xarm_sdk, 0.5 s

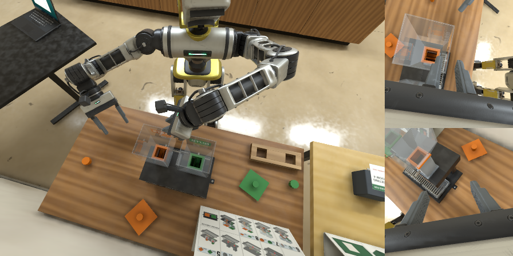R 433 -302 325, 56 42 -72, 59 -81 -1, 75. L 467 -82 427, -11 -57 -82, -98 21 -1, 24. Base. Camera 683 8 933, -38 -2 -92, -5 100 -1
right.set_servo_cartesian([432.8, -302.0, 325.5, -179.0, -44.1, 35.5])
right.set_gripper_position(577)
left.set_servo_cartesian([466.6, -82.3, 427.5, -179.5, -35.3, -102.2])
left.set_gripper_position(183)
base.move(0.0, 0.0, 0.0)

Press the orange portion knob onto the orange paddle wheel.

right.set_servo_cartesian([466.3, -382.2, 238.7, -179.6, -42.6, 7.7])
right.set_gripper_position(553)
left.set_servo_cartesian([466.5, -82.3, 427.4, -179.5, -35.3, -102.2])
base.move(-0.1, 0.0, 0.0)
